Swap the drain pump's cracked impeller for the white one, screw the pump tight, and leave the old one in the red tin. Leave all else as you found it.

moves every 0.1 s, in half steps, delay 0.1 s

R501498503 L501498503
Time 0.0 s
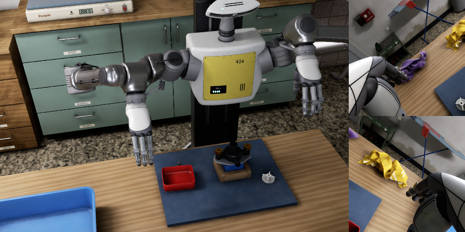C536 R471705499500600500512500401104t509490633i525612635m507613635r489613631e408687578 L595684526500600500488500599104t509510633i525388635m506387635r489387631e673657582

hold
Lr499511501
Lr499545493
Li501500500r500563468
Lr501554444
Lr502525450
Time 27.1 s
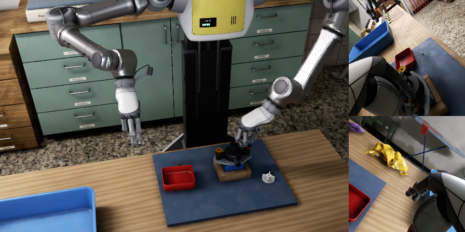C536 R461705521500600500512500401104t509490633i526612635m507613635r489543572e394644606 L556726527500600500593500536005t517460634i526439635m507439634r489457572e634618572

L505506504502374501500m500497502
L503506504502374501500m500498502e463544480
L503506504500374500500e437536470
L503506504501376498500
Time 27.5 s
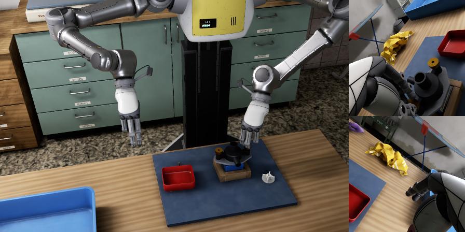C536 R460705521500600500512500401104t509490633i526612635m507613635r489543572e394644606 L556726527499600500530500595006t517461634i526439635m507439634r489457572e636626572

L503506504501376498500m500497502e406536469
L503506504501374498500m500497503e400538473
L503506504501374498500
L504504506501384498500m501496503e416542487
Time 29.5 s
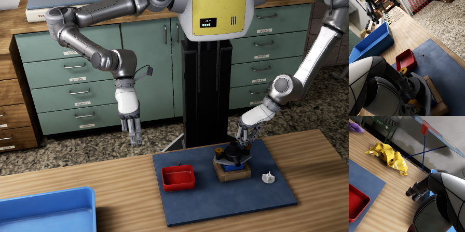C536 R461705521500600500512500401104t509490633i526612635m507613635r489543572e394644606 L556724527500600499599500514007t517461634i526438635m506438636r489457572e629615571

L508500502503572499500
L508500502504528497500
L503496504501506498500
hold
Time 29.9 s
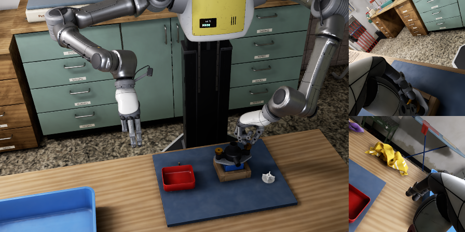C536 R461705521500600500512500401104t509490633i526612635m507613635r489543572e394644606 L557724527500600500591500459007t517461634i526438635m506438636r489457572e621622568

L499498502
hold
hold
hold
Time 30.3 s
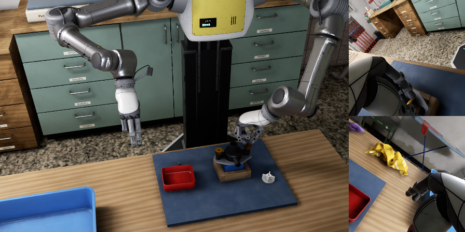C536 R461705521500600500512500401104t509490633i526612635m507613635r489543572e394644606 L556724527500600500591500459007t517461634i526438635m506438636r489457572e621622567

L501498503
hold
hold
L501510503e503522499
L501518503500492500500e513536500
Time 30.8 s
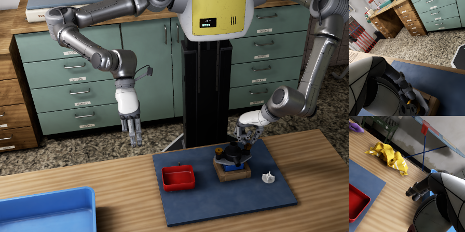C536 R461705521500600500512500401104t509490633i526612635m507613635r489543572e394644606 L556724527500600500591500459007t517461634i526438635m506438636r489457572e621622567

L504514502500450500500e544518510
L505508503500404500500e568486524
L505506503500382500500
L505506503500376500500t500497499m500499501
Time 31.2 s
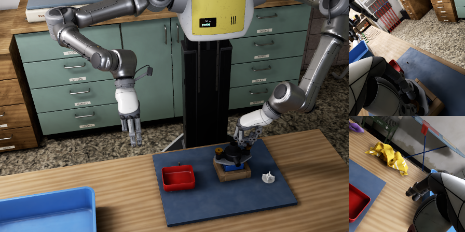C536 R461705521500600500512500401104t509490633i526612635m507613635r489543572e394644606 L556726527500600500600500503006t517461634i526438635m506439634r489457572e629623570

L503506504500376500500t501492498i499503499m500502500r500500497
L505506504500376500500t501487496i499505498m500504499
L505506504500374500500t501487495i499505498r500500497
L503506504501374498500t501488496r500500497
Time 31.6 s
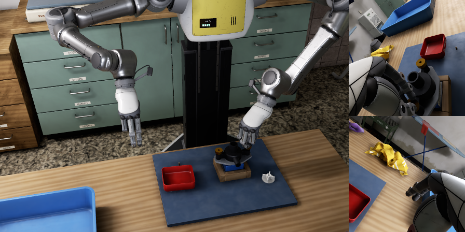C536 R461705521500600500512500401104t509490633i526612635m507613635r489543572e394644606 L556726527499600500560500580003t517459634i526439635m506440634r489457569e635618573

L503506504501376498500t501491497i499504499m500502500r500500497e425514471
L503504504501378498500t501491497m500501500r500500497e404514470
L503506504499376497500t501492497i499503499r500500497
L503506504501376498500t500493498r500499497e400534477
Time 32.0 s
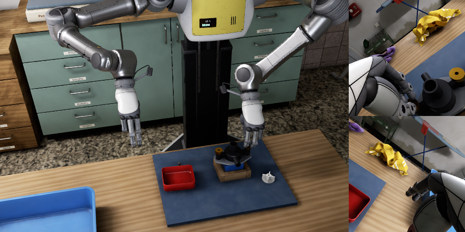C536 R460705521500600500512500401104t509490633i526612635m507613635r489543572e394644606 L556726526499600500474500597003t517459634i526439635m507440634r490457565e622620568

L503504504501376498500t500494498i499502499r500499497
L502502505501384498500t500493498e421536489
L503494508501426498500t500493498i499503499r500499498
L503484508501480498500t500492498
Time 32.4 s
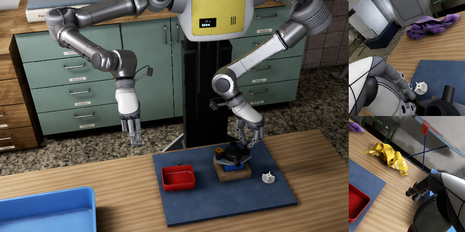C536 R461706521500600500512500401104t509490633i526612635m507613635r489543572e394644606 L556726526499600500411500546003t517459634i525438635m507440634r489456562e605627564

L504484506501544498500t500493498r499499499
L505488504500594500500t499506502i500499501m500497502r500502510e554468508
L505496504500618500500e574466513
L503500504500624500500i501498501
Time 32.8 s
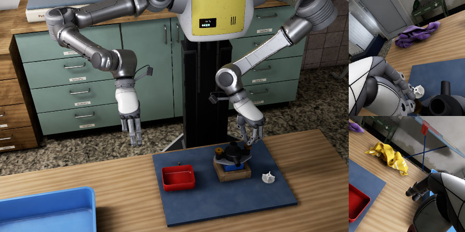C536 R461705521500600500512500401104t509490633i526612635m507613635r489543572e394644606 L556723527500600500436500577001t517456633i525440635m507440635r489457566e608623565

L503500504499624502500e597484524
L503500504501626503500
L505498504501624503500e586490529
L505498504499624502500
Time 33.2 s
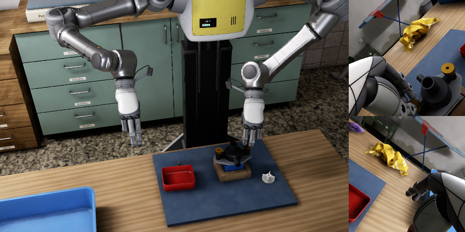C536 R461705521500600500512500401104t509490633i526612635m507613635r489543572e394644606 L556724527501600500520499598006t517461635i526438636m507438635r489457571e627618570

L505498504501624503500
L504498502501626503500
L504498500501624503500e486508493
L506500501501624503500
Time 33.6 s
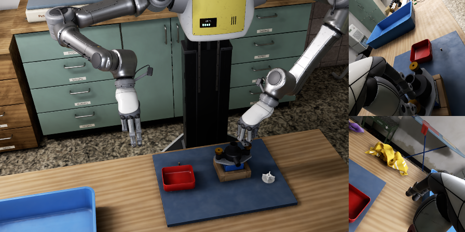C536 R461705521500600500512500401104t509490633i526612635m507613635r489543572e394644606 L556723527501600499589500545006t517461635i526438636m507438635r489457571e635616573

L508502502502624501500
L506502501502616501500e420538469
L504508502503574499500
L499512502503520499500
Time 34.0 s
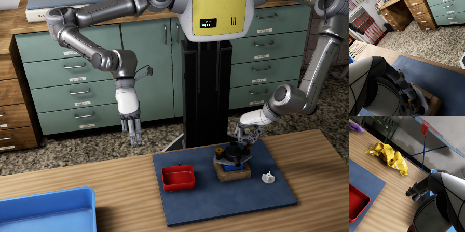C536 R461705521500600500512500401104t509490633i526612635m507613635r489543572e394644606 L556724527500600499593500464006t517461635i526438636m507438635r489457571e625622569

L501512503502456501500
L505506503500406500500
L505506503500380500500
L503506504500376500500m500498502
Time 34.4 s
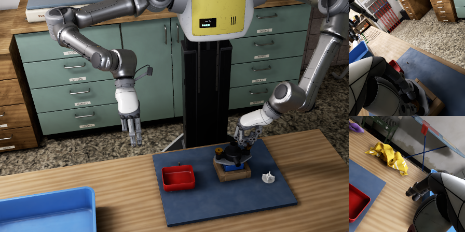C536 R461705521500600500512500401104t509490633i526612635m507613635r489543572e394644606 L556725527500600500600500503006t517461634i526438636m507439634r489457571e628621570

L503506504500374500500
L503506504500374500500
L505506504500376500500m501497502
L505506504500376500500e453522478
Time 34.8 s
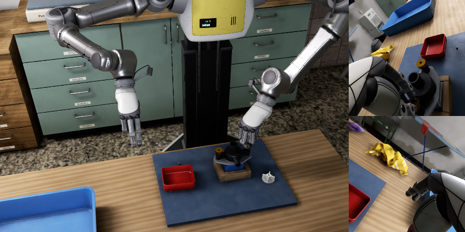C536 R460705521500600500512500401104t509490633i526612635m507613635r489543572e394644606 L556725527500600500560501580006t517461635i526438636m507439635r489457571e636620573

L505508504502376501500
L503508504501376498500e409522468
L502508505501376498500e399524470
L502506505501376498500m500497503e401534475
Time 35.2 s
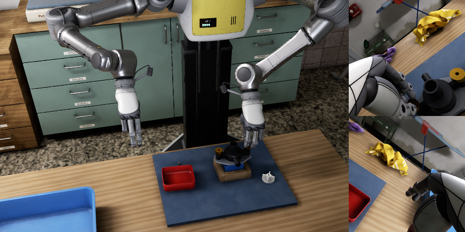C536 R461705521500600500512500401104t509490633i526612635m507613635r489543572e394644606 L556725526499600499475500597006t517461635i526438636m507439634r489457571e625624568

L502506505501376498500e405540481
L502508505503382499500
L501508507503424499500
Lm500496503
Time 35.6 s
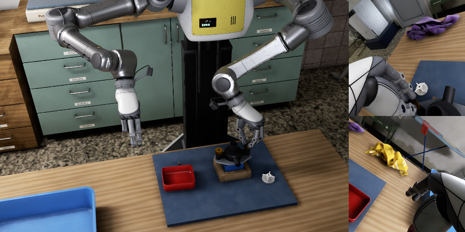C536 R461705521500600500512500401104t509490633i526612635m507613635r489543572e394644606 L556725526500600500411500546006t517461635i526438636m507439635r489457571e607630564

hold
Lm499496503
L502506505m499495503
L502496505
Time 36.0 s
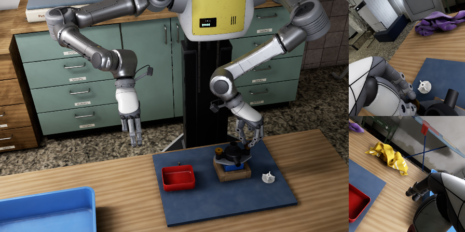C536 R461705521500600500512500401104t509490633i526612635m507613635r489543572e394644606 L556725527500600500409500541006t517461635i526438636m507439635r489457571e605631564

L502488505500506500500m500495503
L503488504500548500500e527472504
L503492504500594500500m501501499e554466508
L505496504500618500500m500503498e575466514
